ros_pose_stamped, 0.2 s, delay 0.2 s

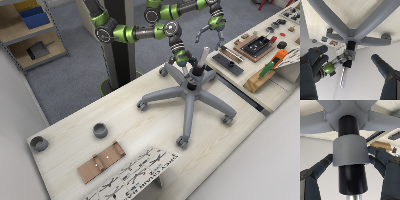R 560 187 243, 53 49 -69, -67 74 1, 70, tips 0 -43 145, 12 44 146, -12 44 146. L 421 355 276, 44 -63 -64, 74 66 -14, 95, tips 0 57 146, 12 -56 147, -12 -55 147. Base. Camera 967 -295 855, -49 28 -83, 44 90 4
right_pose: {position: {x: 0.5597, y: 0.1867, z: 0.2426}, orientation: {x: -0.328, y: 0.859, z: 0.145, w: 0.366}}
right_gripper: {position: 0.0698}
right_thumb: {thumb_x: 0.0000, thumb_y: -0.0430, thumb_z: 0.1450}
right_index: {index_x: 0.0115, index_y: 0.0437, index_z: 0.1464}
right_middle: {middle_x: -0.0115, middle_y: 0.0441, middle_z: 0.1465}
left_pose: {position: {x: 0.4214, y: 0.3548, z: 0.2758}, orientation: {x: 0.343, y: 0.837, z: -0.230, w: 0.359}}
left_gripper: {position: 0.0953}
left_thumb: {thumb_x: 0.0000, thumb_y: 0.0567, thumb_z: 0.1455}
left_index: {index_x: 0.0115, index_y: -0.0558, index_z: 0.1467}
left_middle: {middle_x: -0.0115, middle_y: -0.0555, middle_z: 0.1466}
base: {forward: 0.0000, left: 0.0000, turn_left: 0.000}

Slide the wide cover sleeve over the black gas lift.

right_pose: {position: {x: 0.5597, y: 0.1860, z: 0.1884}, orientation: {x: -0.328, y: 0.859, z: 0.145, w: 0.366}}
right_gripper: {position: 0.0550}
right_thumb: {thumb_x: 0.0000, thumb_y: -0.0178, thumb_z: 0.1402}
right_index: {index_x: 0.0115, index_y: 0.0216, index_z: 0.1434}
right_middle: {middle_x: -0.0115, middle_y: 0.0221, middle_z: 0.1435}
left_pose: {position: {x: 0.4214, y: 0.3549, z: 0.2758}, orientation: {x: 0.343, y: 0.837, z: -0.230, w: 0.359}}
left_gripper: {position: 0.0958}
left_thumb: {thumb_x: 0.0000, thumb_y: 0.0568, thumb_z: 0.1453}
left_index: {index_x: 0.0115, index_y: -0.0558, index_z: 0.1466}
left_middle: {middle_x: -0.0115, middle_y: -0.0561, middle_z: 0.1463}
